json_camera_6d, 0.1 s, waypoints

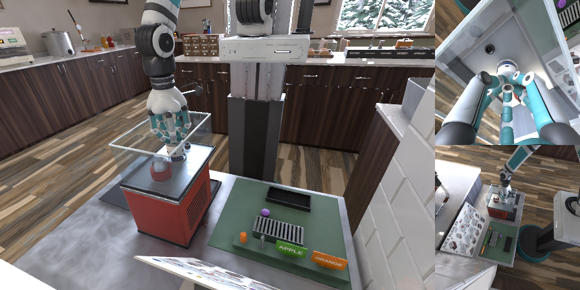R -131 -23 602, 5 85 53, -35 51 -79, 16, tips 0 -16 146, 15 -5 146, 10 13 146, -10 13 146, -15 -5 145. Base. Camera 576, -4 -85 -53
{"arm": {"position": [-0.131, -0.023, 0.602], "rotation": [0.935, 0.145, -0.324, -0.351, 0.508, -0.787], "gripper": 0.016, "thumb": [0.000, -0.016, 0.146], "index": [0.015, -0.005, 0.146], "middle": [0.010, 0.013, 0.146], "ring": [-0.010, 0.013, 0.146], "little": [-0.015, -0.005, 0.145]}, "base": [0.000, 0.000, 0.000]}

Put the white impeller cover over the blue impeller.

{"arm": {"position": [-0.131, -0.018, 0.605], "rotation": [0.935, 0.151, -0.320, -0.351, 0.510, -0.785], "gripper": 0.001, "thumb": [0.000, -0.003, 0.139], "index": [-0.001, -0.001, 0.135], "middle": [-0.003, -0.001, 0.135], "ring": [0.003, 0.000, 0.136], "little": [-0.001, -0.001, 0.137]}, "base": [0.000, 0.001, 0.000]}
